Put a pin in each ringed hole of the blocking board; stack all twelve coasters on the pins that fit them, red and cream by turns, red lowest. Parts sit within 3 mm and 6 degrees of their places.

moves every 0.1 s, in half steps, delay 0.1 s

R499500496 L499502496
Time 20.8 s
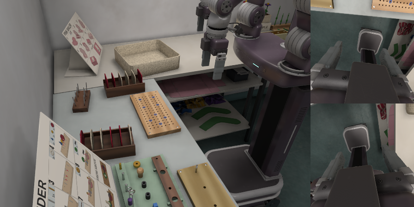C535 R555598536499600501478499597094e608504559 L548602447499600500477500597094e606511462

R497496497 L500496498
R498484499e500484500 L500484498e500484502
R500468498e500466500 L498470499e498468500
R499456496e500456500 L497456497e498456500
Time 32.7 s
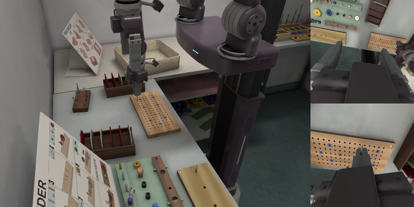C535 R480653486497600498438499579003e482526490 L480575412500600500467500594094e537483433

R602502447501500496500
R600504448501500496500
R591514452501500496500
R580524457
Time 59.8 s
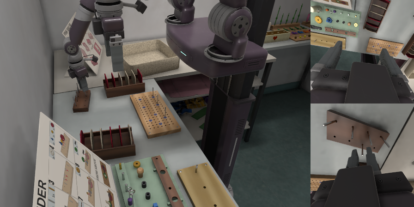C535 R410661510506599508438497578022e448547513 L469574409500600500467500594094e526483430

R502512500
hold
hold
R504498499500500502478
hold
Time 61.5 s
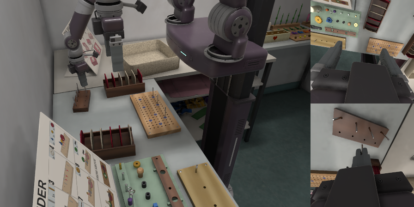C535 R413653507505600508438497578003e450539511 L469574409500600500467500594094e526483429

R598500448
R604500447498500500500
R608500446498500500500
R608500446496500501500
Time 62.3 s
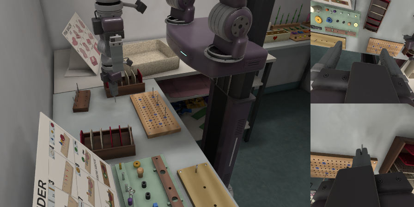C535 R454653486503600505438498578003e466527491 L469574409500600500467500594094e526483430

R606502446498500500500
R604502445499500502500
R604500445
R603500443499500502500
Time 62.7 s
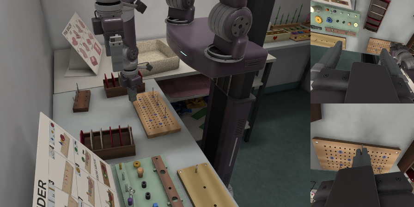C535 R475653475502600502438500578003e479526477 L469574409500600500467500594094e526483430

R600502439
R595512443498500500500
R584520448498500499500
R559520462
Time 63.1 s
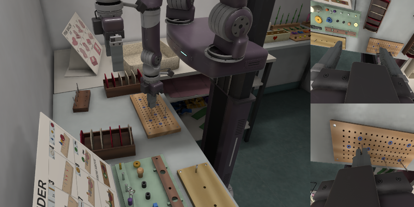C535 R496654465500600502438499578003e499528468 L469574409500600500467500594094e526483430

R535516475
R513508486498500500500
R504504493
hold
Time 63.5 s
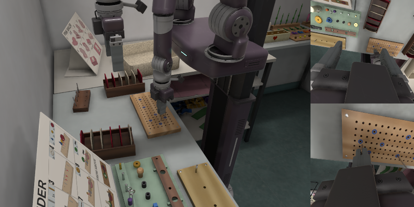C535 R504658460500600501438500579003e507531467 L469574409500600500467500594094e526483430

hold
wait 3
R499500496
hold
hold
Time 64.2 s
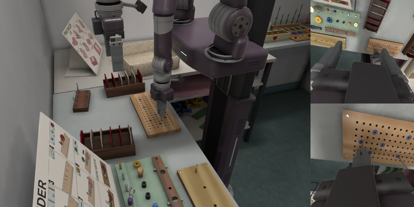C535 R504658460500600500438500578003e507532467 L469574409500600500467500594094e526483430

hold
hold
R503502495
R502504493
R500506494
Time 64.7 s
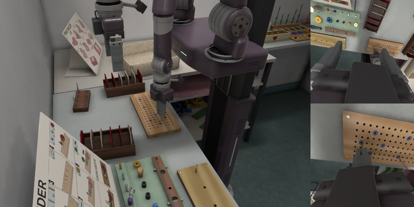C535 R504658459500600500438500578003e507532467 L469574409500600500467500594094e526483430

R500504494
R501504496
R501506496
R501512498
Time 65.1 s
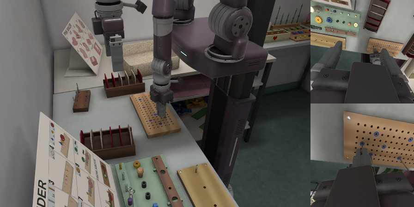C535 R504660458500600500438500578003e507533466 L469574409500600500467500594094e526483430

R501520498
R501524498499500502500
R501524498
R501520498
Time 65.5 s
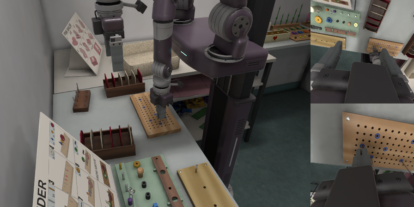C535 R504663458499600500438500578003e507536466 L469574409500600500467500594094e526483430

R501512498
hold
hold
R501508498502500500519
hold
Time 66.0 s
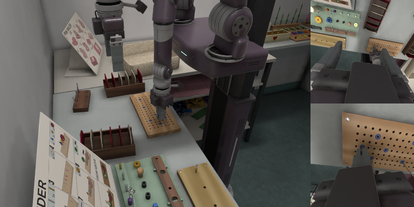C535 R504664458499600500438500578004e507538465 L469574409500600500467500594094e526483430

R501506498
hold
R501494498
R501488498
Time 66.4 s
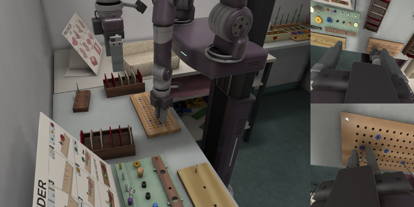C535 R504665458500600500438499578022e507539465 L469574409500600500467500594094e526484430

R501472498
R501452498
R500446500
R497456503500500498500
